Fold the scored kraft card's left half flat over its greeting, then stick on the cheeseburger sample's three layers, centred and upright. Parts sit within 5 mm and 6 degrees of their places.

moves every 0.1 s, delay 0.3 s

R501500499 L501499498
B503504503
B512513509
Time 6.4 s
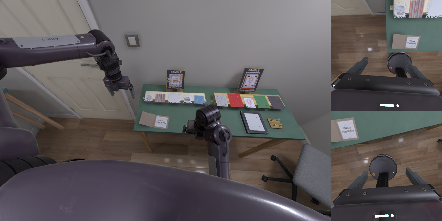C557 R540649307500600500599500484110e545624223 L443633360500600500599500483110e401537305

L499500500 B523524517
B531534524
B535539527
B535540527
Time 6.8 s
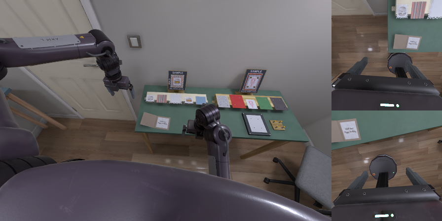C557 R539649308500600500599500484110e542624226 L443632361500600501599501483110e399538308

B531535524
B522525518
B511512509
R507498492
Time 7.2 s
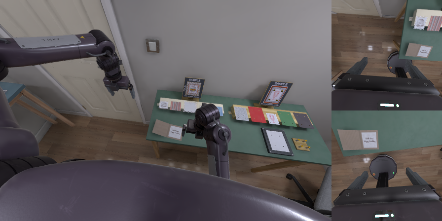C558 R540649306501600499599499484110e546624220 L444634359501600499599499483110e402537302

hold
hold
hold
hold
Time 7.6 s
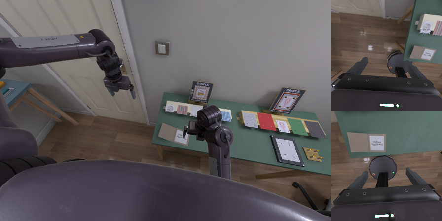C557 R541649306500600500599500484110e545624222 L444632359500600500599500483110e401537305

hold
hold
hold
hold
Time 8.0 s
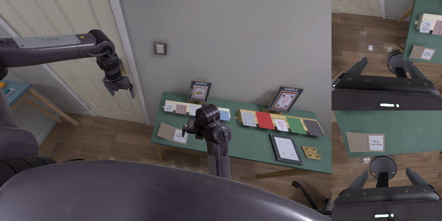C557 R540649307500600500599500484110e545624223 L443633360500600500599500483110e401538304

R502501498501499500460 L503500497500501500460
R499509502504492499460 L508511496499509496460
R498519504508485497460 L515524493499518493460
R498528506512478494500 L523534490499526489500
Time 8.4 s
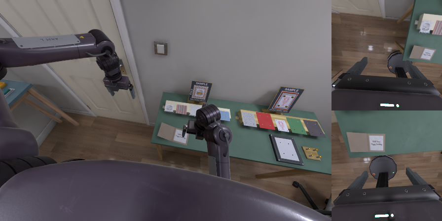C557 R540649307500600500599500484110e545624223 L444633360500600500599500483110e401538305

R499533506514473492500 L530539487500531486460
R499533505513473492460 L530539486502530486460e505517506
R498529505512476492460 L527536488503527487460e506520506
R497526505510479492460 L523531490504524488460e504522504
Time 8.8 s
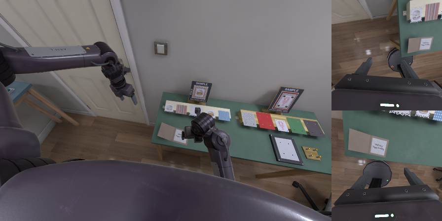C557 R539660309507598517598491515084e563625218 L453647356515599495585485449069e402544306

R498523504508482492460 L519527491504520490460e505520504
R498521503508484493460e553468548 L517524492504518490500
R499521503507485492500e538469546 L517524492505518490500
R499521502507485491500e522474544 L517524491505518491500
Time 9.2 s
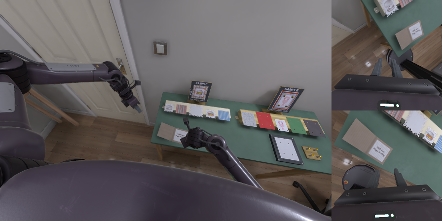C557 R536672312510593534586474543027e594617232 L462662352530595491557475421011e403552308

R499520503507485490500e512476544 L518523491506518490500
R500523503507484489500e501480543 L519527490506518489500
R499525502508483487500e491485542 L520529490508519488500
R497529502509481484500e477491544 L524534489510523486500e516532502
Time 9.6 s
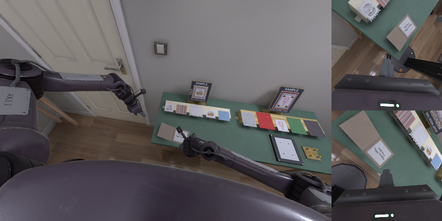C557 R536682313514587547570458557000e606604252 L470672348541591488529475408000e407559310

R497533503509479481500e464495546 L527538488512525483500e522538501
R498530504509481481500 L525536488513523484500
R500524503507485484500 L521529490512519487500
R500514500504491490500 L513517493507511492500
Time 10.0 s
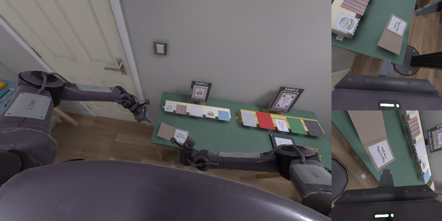C557 R535694315518576562539437567000e597599272 L481688344555582484492487401000e414572311

R500505498
hold
hold
L501499499
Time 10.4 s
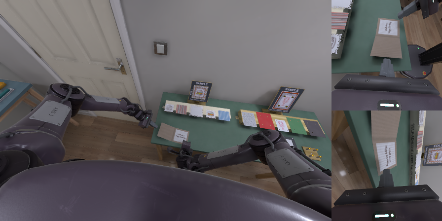C557 R535701317520568571518427566000e586599279 L487696341562576482473500404000e420580310

hold
hold
R500499498
hold
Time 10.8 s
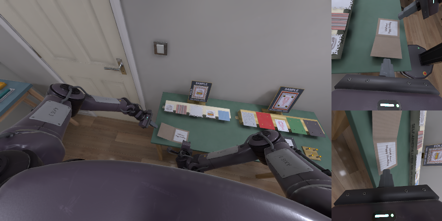C557 R535701317520569570519427566000e586600279 L487696341562576482473500404000e420580311

hold
hold
R502505500 L502507499
R503511500 L503516498
R503513499 L505520497
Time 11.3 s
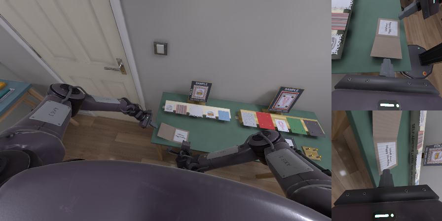C557 R535701317520569570519427566000e586600279 L487696341562576482473500404000e420580311

R503511500 L507518498501500500500
R502506499 L510509496
R501502499 L513499495
L514489495
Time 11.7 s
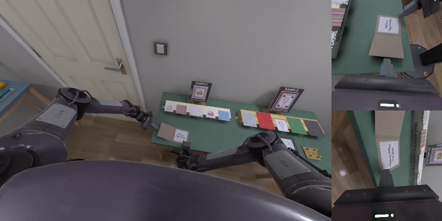C557 R536706317520569570519427566000e585602277 L488703341562576482473500404000e425587309

L514481496
L515476496
L519475494
L532479490
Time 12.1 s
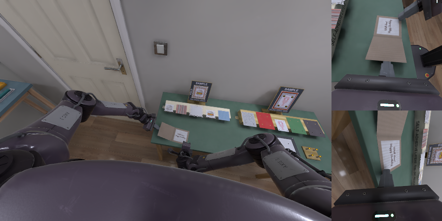C557 R536706317520568570519427565000e584602278 L494702340562576483473500404000e425584311

L544485487e517497508
L548497485e526505506
L545508487e531514502
L537516489e531519498
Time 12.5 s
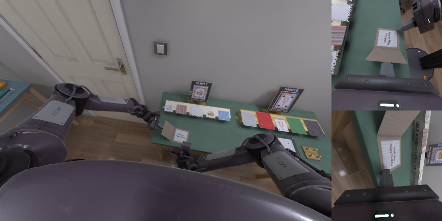C557 R536706317520568570519427565000e585602278 L505692337562576483473500404000e426580313

L526518491e528518496
L516516494
L509511496
R501499499 L504505498
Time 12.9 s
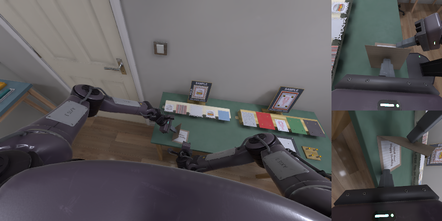C557 R536706317520568570519427565000e584602278 L522696332562576483473500404000e438587313

R504495498 L501502499
R514493496 L501502499
R521492493 L502504498
R518491494 L503508498
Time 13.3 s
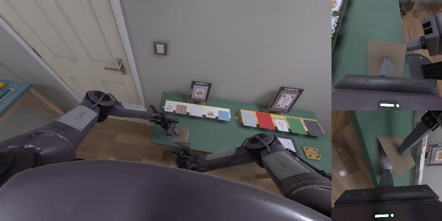C557 R536706317520568570519427566000e585601278 L526701331562576483473500404000e442590312

R508491497 L503512498
R493497503 L501510498
R481504507 L499506498
R480508506 L499502500
